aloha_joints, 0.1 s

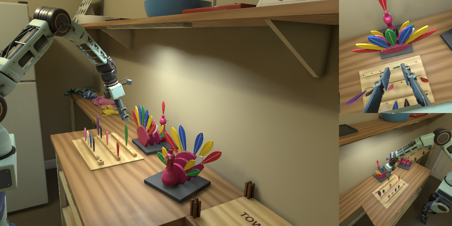R joints -29 42 10 84 -27 41 52, 583 338 1034, 33 2 -94, 4 -100 -1, 39. Torso joints 449. Base. Camera 138 -910 1436, 47 84 -27, 87 -48 3
[-0.504, 0.725, 0.181, 1.471, -0.464, 0.714, 0.904, 0.28, 0.449, 0.000, 0.000, 0.000]

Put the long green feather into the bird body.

[-0.506, 0.734, 0.177, 1.471, -0.467, 0.705, 0.907, 0.28, 0.449, 0.000, 0.000, 0.000]
